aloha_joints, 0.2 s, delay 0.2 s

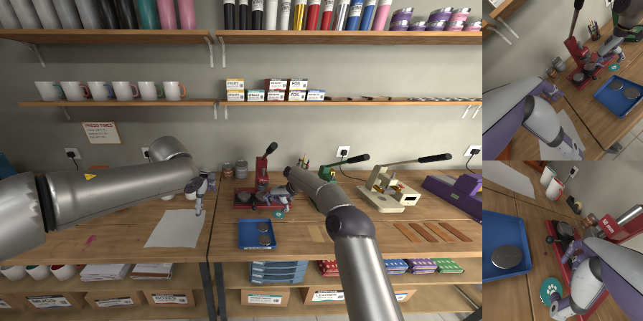R joints -8 55 52 5 48 -48, 699 -141 50, 4 -3 -100, 66 75 0, 34, tips 17 12 127, 26 89 128, 5 36 98, -11 31 88. L joints -28 11 104 -42 44 40, 503 152 255, 0 0 -100, -99 12 0, 106, tips 17 12 136, 28 -115 137, 6 -116 138, -18 -116 134. Camera 62 5 625, 90 5 -44, 5 -100 0
[-0.495, 0.186, 1.819, -0.727, 0.775, 0.699, 1.00, 0.017, 0.012, 0.136, 0.028, -0.115, 0.137, 0.006, -0.116, 0.138, -0.018, -0.116, 0.134, -0.147, 0.952, 0.901, 0.089, 0.831, -0.840, 0.32, 0.017, 0.012, 0.127, 0.026, 0.089, 0.128, 0.005, 0.036, 0.098, -0.011, 0.031, 0.088]

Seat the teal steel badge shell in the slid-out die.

[-0.495, 0.186, 1.818, -0.726, 0.776, 0.698, 1.00, 0.017, 0.012, 0.136, 0.028, -0.115, 0.137, 0.005, -0.116, 0.138, -0.018, -0.116, 0.134, -0.111, 0.985, 0.812, 0.095, 0.911, -0.819, 0.32, 0.017, 0.012, 0.127, 0.026, 0.089, 0.128, 0.005, 0.036, 0.098, -0.011, 0.031, 0.088]
